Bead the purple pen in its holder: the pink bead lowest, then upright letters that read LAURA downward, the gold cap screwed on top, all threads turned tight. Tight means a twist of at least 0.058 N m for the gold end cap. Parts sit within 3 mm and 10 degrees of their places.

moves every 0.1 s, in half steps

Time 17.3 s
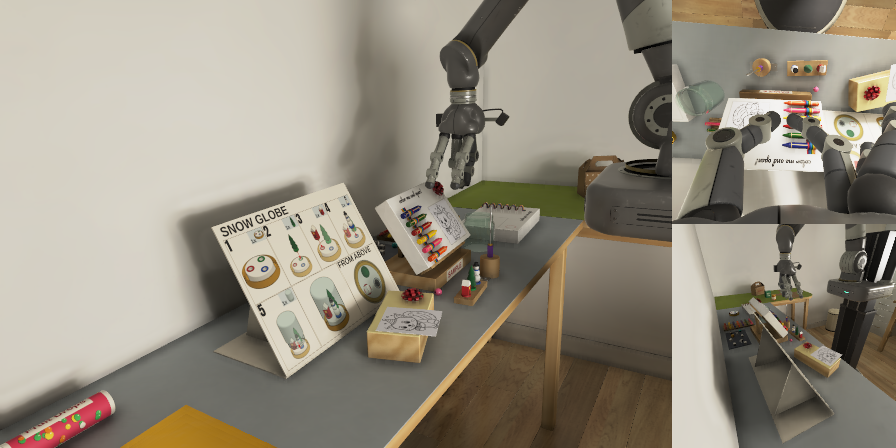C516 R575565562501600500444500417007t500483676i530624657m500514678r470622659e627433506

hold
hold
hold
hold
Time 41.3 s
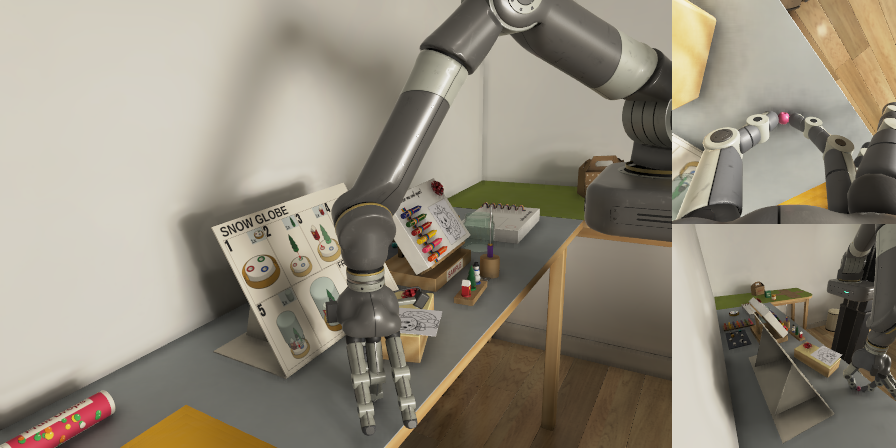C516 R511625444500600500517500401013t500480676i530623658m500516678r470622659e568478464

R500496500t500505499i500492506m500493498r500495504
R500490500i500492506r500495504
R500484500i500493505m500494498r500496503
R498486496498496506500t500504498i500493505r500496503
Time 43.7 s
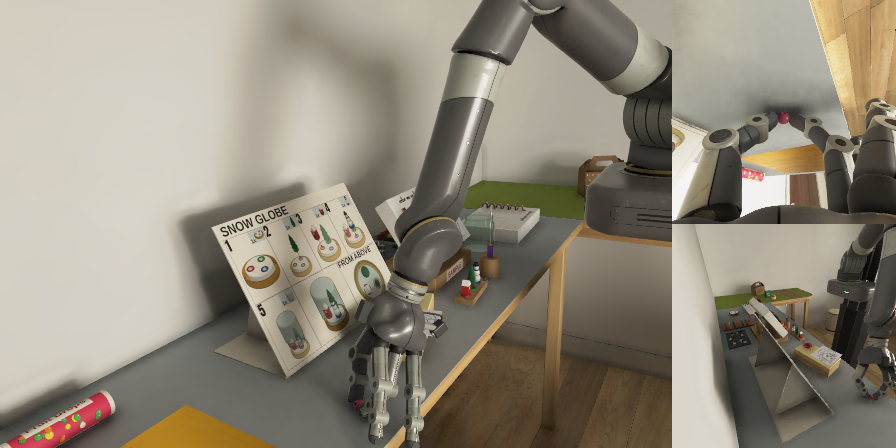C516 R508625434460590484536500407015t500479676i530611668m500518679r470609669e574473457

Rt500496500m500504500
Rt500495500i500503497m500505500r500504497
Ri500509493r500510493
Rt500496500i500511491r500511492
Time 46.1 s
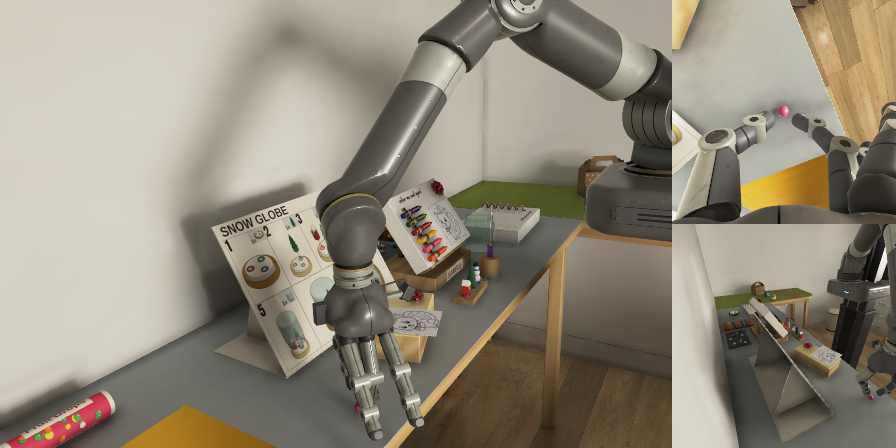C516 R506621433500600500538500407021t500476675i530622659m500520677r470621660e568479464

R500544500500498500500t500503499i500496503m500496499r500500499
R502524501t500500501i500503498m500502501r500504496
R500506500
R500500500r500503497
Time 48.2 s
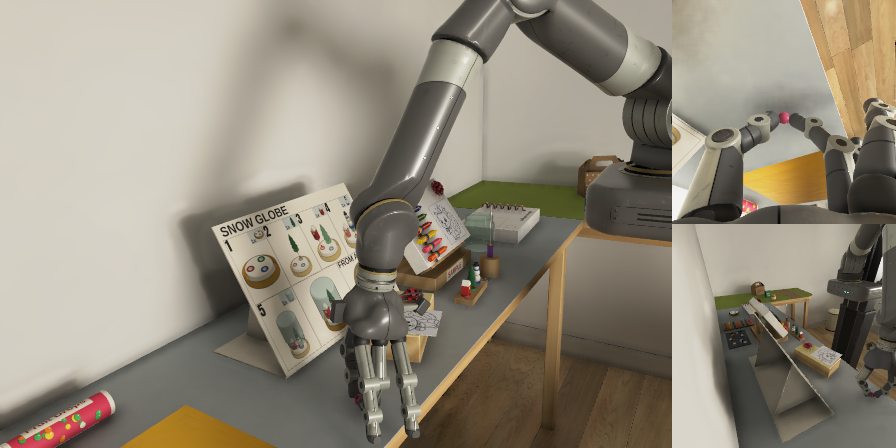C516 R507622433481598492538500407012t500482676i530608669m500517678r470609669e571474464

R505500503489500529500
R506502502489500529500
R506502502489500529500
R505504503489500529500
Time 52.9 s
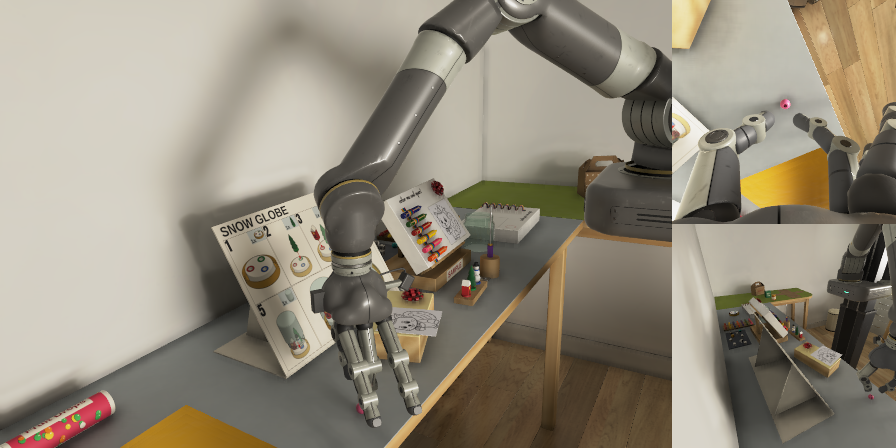C516 R506615433500600500537500407024t500475676i530624657m500523678r470625657e569476466

hold
R503512500
R505524496
R505536496
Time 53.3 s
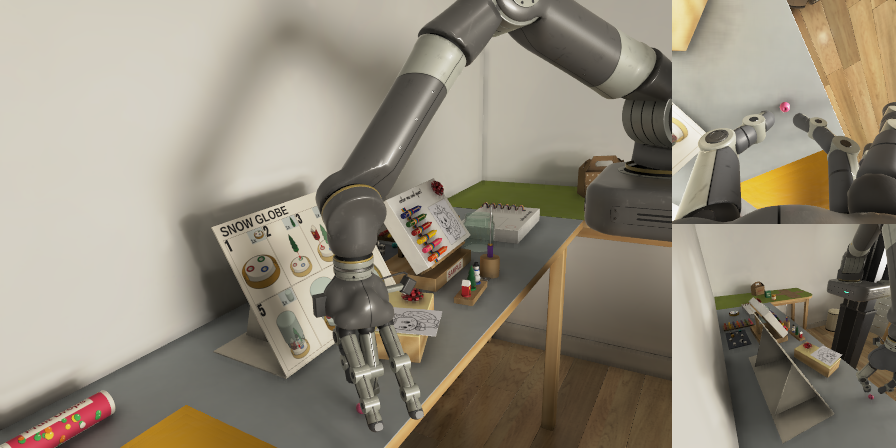C516 R507617433500600500537500407024t500475676i530624657m500523678r470625657e568478466

R503538495500500500500
R504534498
R500522500
R502512501
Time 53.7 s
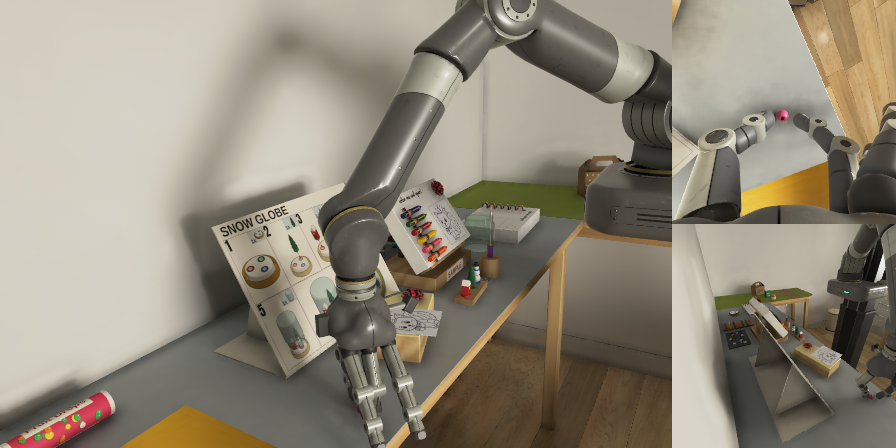C516 R507624432500600500537500407024t500475676i530624657m500523678r470625657e566483464

hold
R500500500
hold
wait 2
R500502500
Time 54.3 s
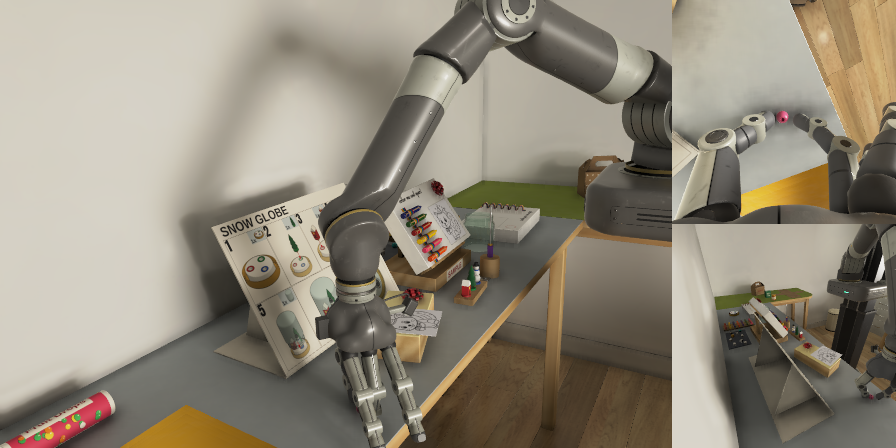C516 R507625432500600500537500407024t500475676i530624657m500523678r470625657e566483464

R500504500
R500506500
R502504501
R502506501
R502508501
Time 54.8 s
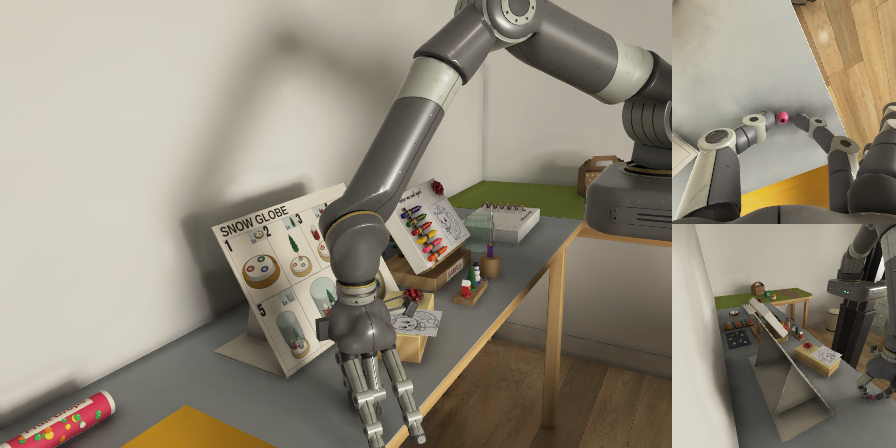C516 R507626432500600500537500407024t500475676i530624657m500523678r470625657e565483464

R500500500
hold
hold
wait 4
Rt500504500m500495500
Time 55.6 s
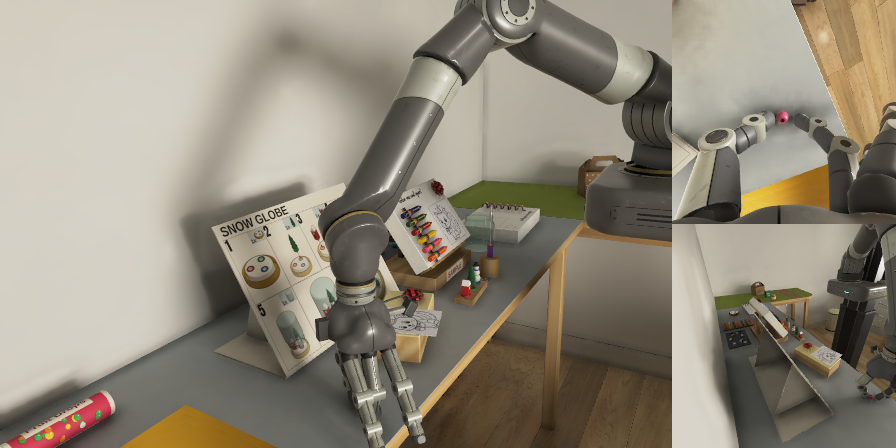C516 R507625432500600500537500407024t500475676i530624657m500523678r470625657e565483464

Rt500505500
Rt500505500m500495500
Rt500505500m500495500
Rt500502499m500498499
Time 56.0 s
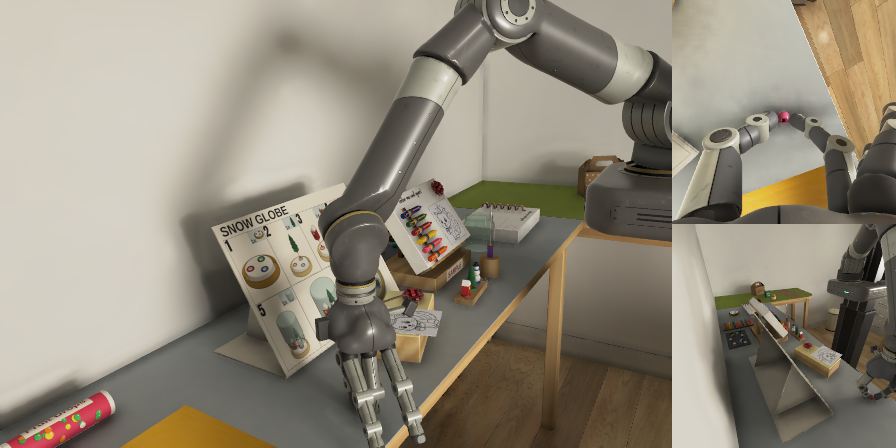C516 R507625432500600500537500407013t500480676i530624657m500517678r470625657e565483464

Rt500504499i500496504m500494498r500495504
Ri500493506r500493506
Ri500493506r500493506
Ri500494505r500492506
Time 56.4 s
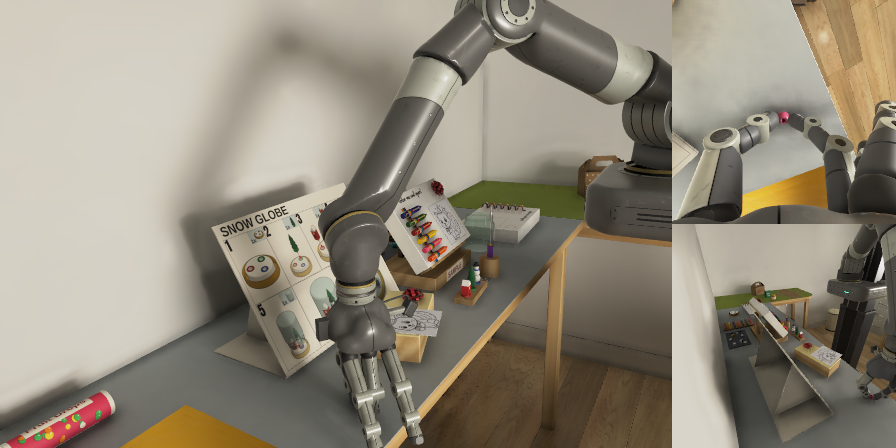C516 R507625432500600500537500407012t500481676i530618663m500515678r470618663e565483464

Rt500504499i500494504r500492506
Rr500493505
Ri500497502r500494504
R502496501i500495503
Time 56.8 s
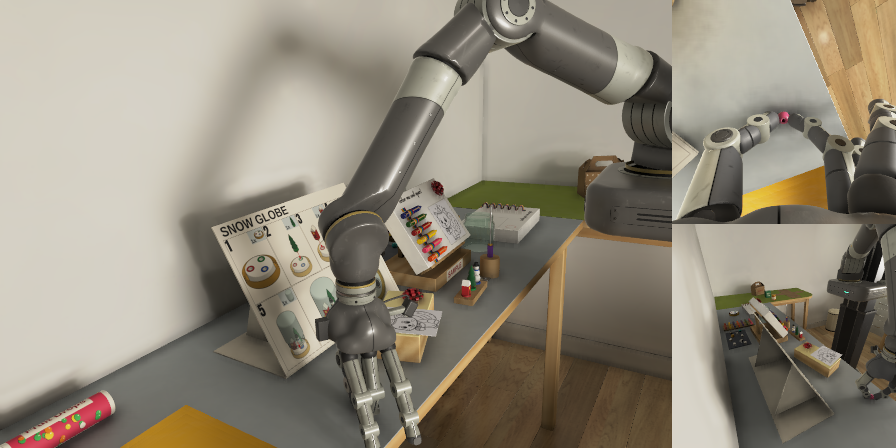C516 R507625432500600500537500407011t500481676i530613666m500515678r470609669e565483464

R502492501
R500486500
R500484500
R500488500
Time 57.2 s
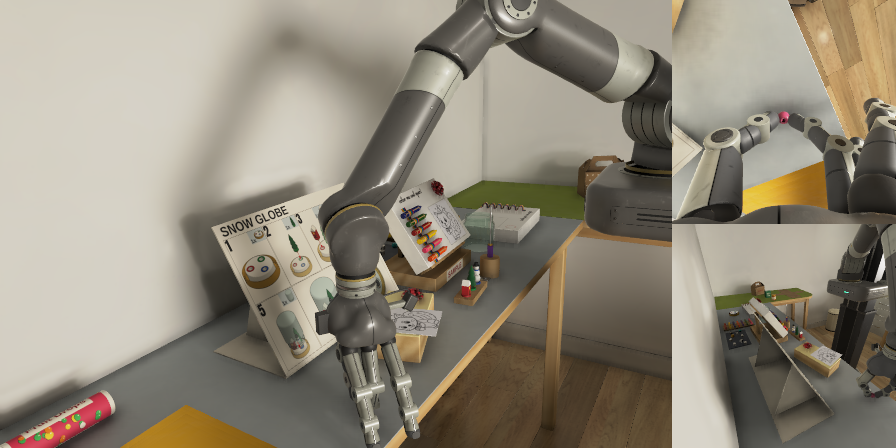C516 R507623432500600500537500407011t500481676i530608669m500516678r470608669e566481465

hold
hold
hold
R502482501
R504464505
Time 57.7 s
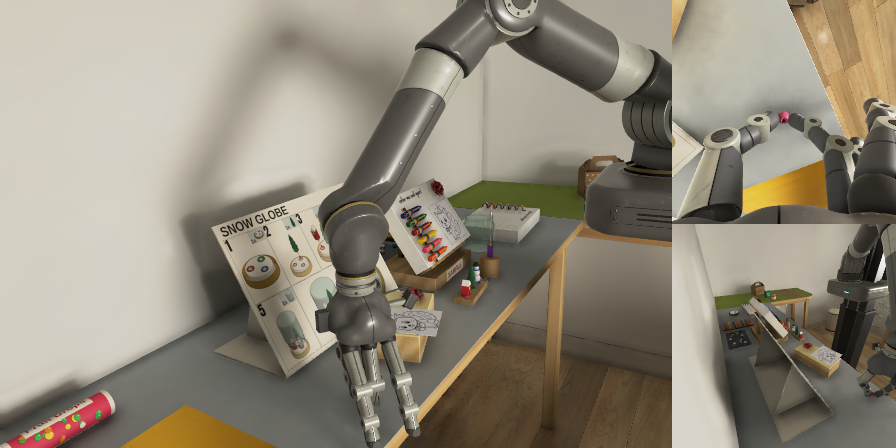C516 R507621432500600500537500407011t500481676i530608669m500516678r470608669e567480465

R517454524500504500500
R532454548500506500500
R543456567500508500500
R550460578501510498500
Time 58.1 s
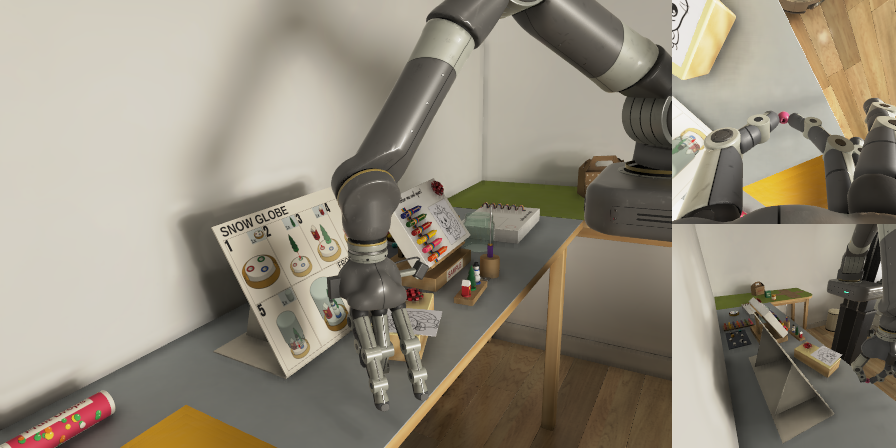C516 R513611442499600500533500406011t500481676i530608669m500516678r470608669e573469471

R555464581500512497500
R555464581500512497500
R554464583501510498500
R554464583501510498500
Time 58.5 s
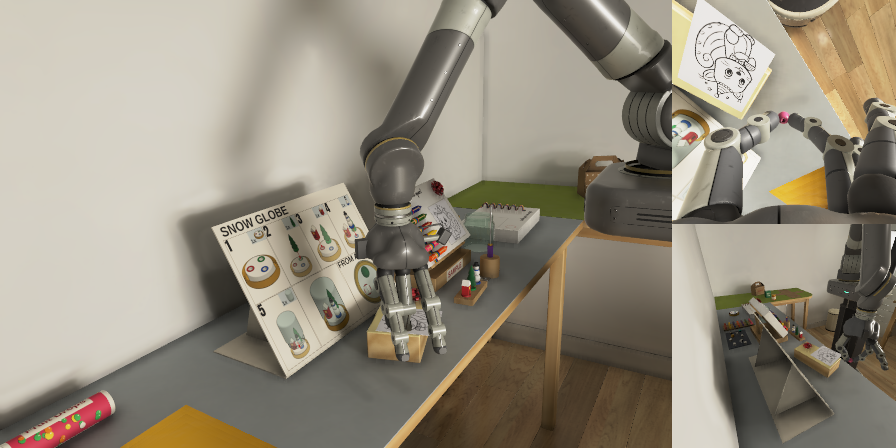C516 R525603460500600500525500403011t500481676i530608669m500516678r470608669e582456482

R555464581501510498500
R552464582501510498500e553456533
R552464582501512498500e555460530
R552466582501512498500e556462532
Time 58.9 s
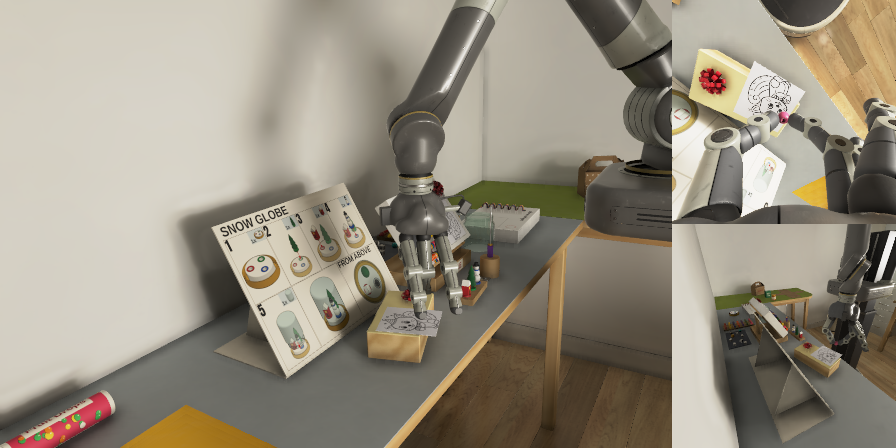C516 R537595478500600500517500401011t500481676i530608669m500516678r470608669e594446490

R554466583501510498500e557464531
R554466583501510498500e559468527
R552466582501510498500e559470525
R552466582500510500500e559474520
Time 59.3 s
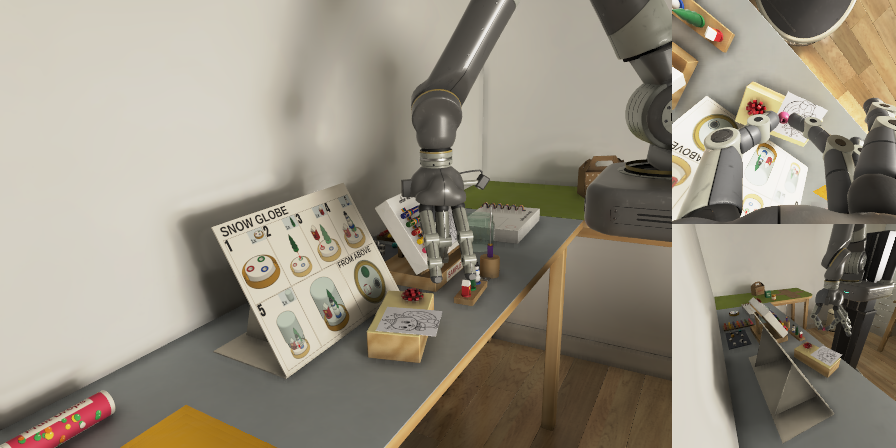C516 R549588496500600500509500400011t500481676i530608669m500516678r470608669e607439497

R553466584500510500500e558476515
R554466583500512497500
R552466582501512498500
R552466582501510498500
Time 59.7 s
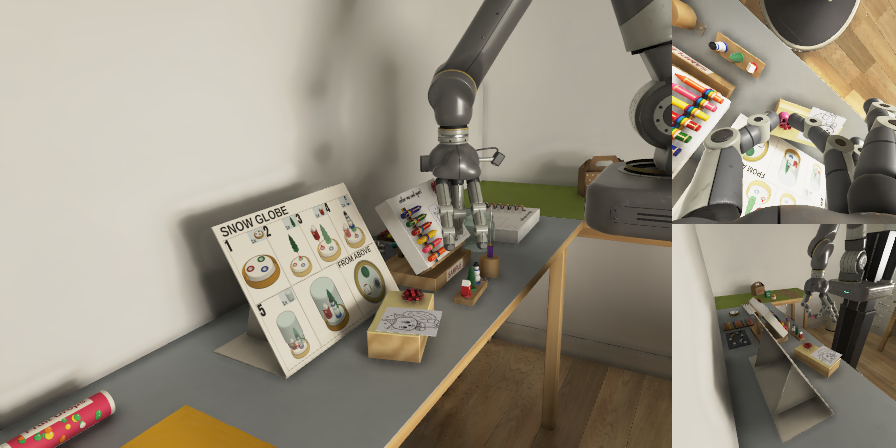C516 R560580514499600500501500400011t500481676i530608669m500516678r470608669e621434499

R554466583501510498500
R554468583501510498500
R551468583501510498500
R551468583501512498500
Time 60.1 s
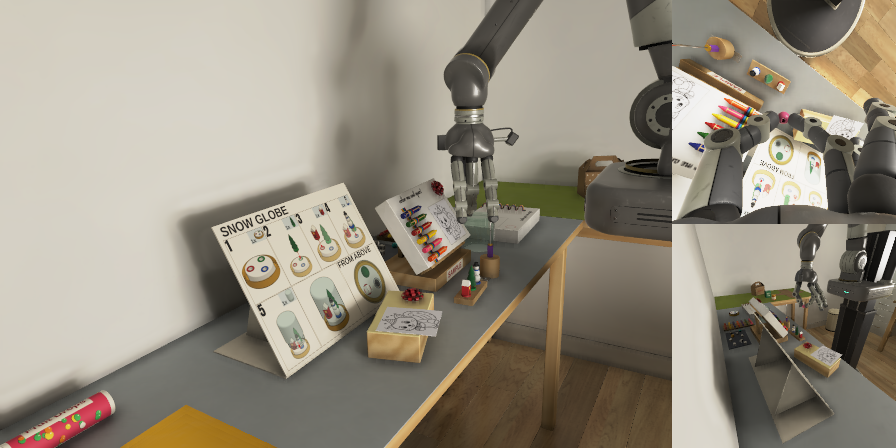C516 R572573532500600499494499400011t500481676i530608669m500516678r470608669e631431500

R549468579501512498500
R548472571501508498500
R537478556501506498500
R524484539501506498500
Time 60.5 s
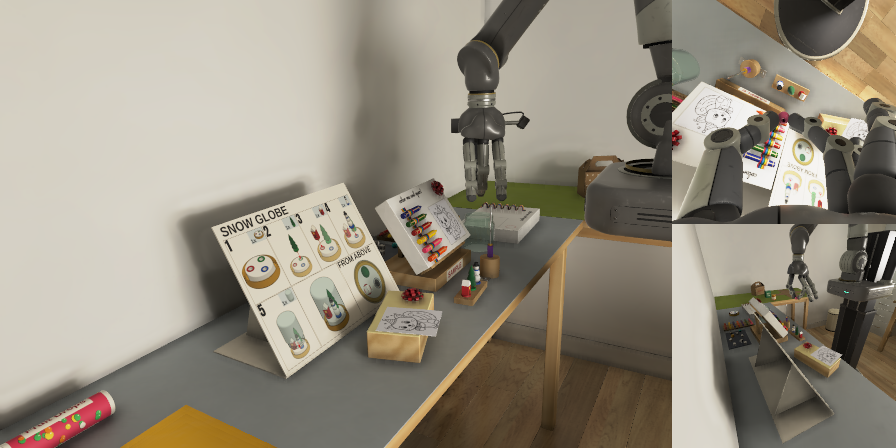C516 R582567548500600499487499401011t500481676i530608669m500516678r470608669e636430500

R510492520
hold
hold
hold
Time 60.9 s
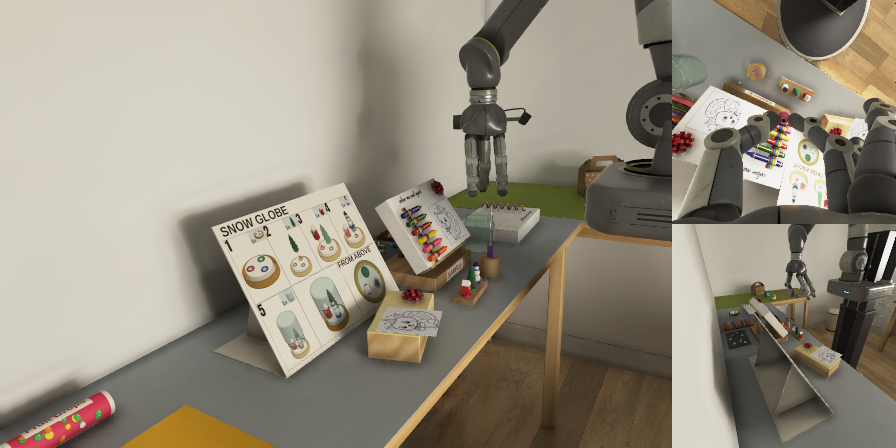C516 R583565550500600500485500401011t500481676i530608669m500516678r470608669e637430500

R510502517
R520504537
R529508555
R537510566
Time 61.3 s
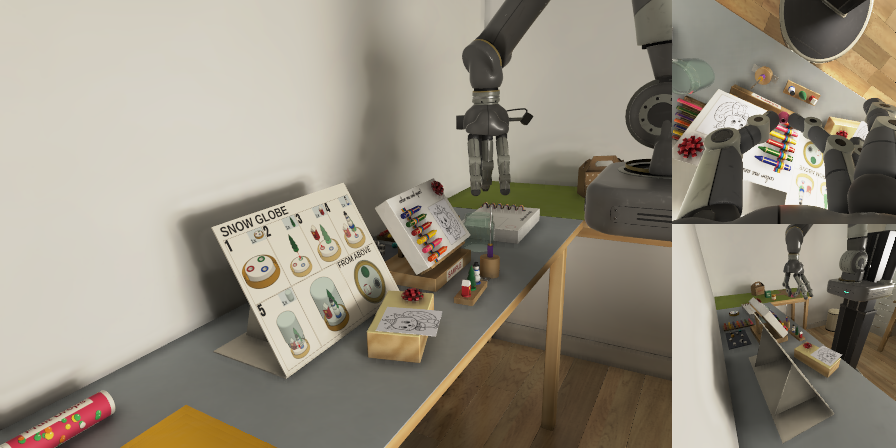C516 R587566557500600500485500401011t500481676i530608669m500516678r470608669e635431503

R537516566
R534524559
R520534537
R508538513
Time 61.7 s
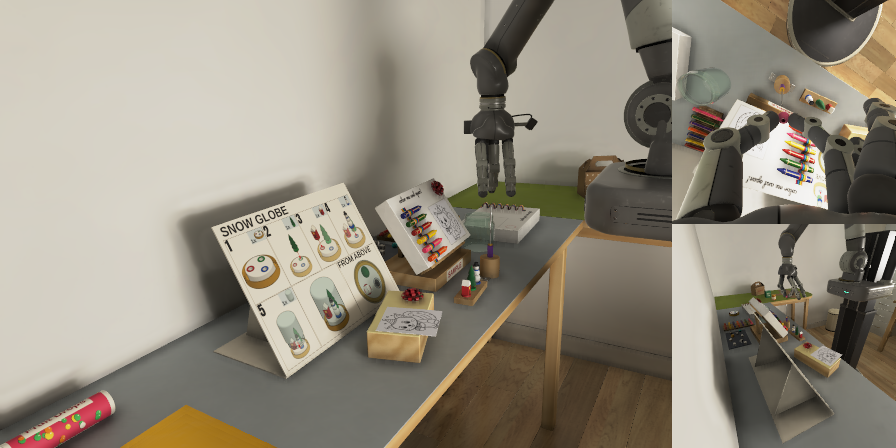C516 R594572570500600499485499401011t500481676i530608669m500516678r470608669e632433511

R502524501
R498508499
hold
R500500500
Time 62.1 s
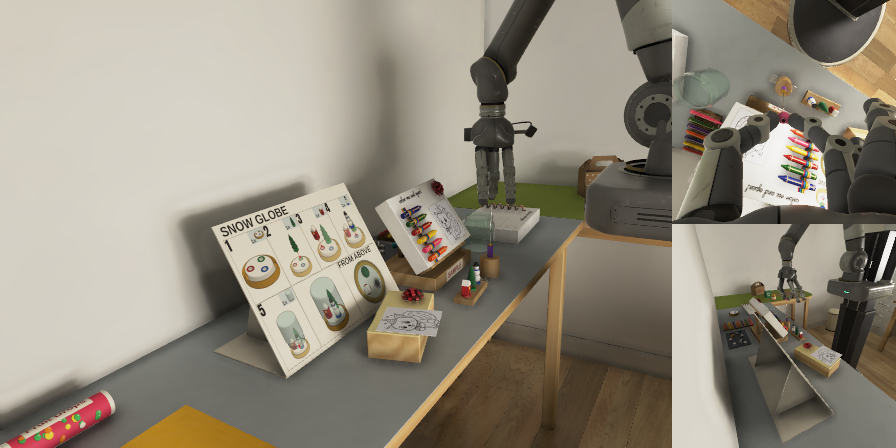C516 R594575570500600500485500401011t500481676i530608669m500516678r470608669e630434513

hold
R500504500
R500508500
R500510500
R501510498
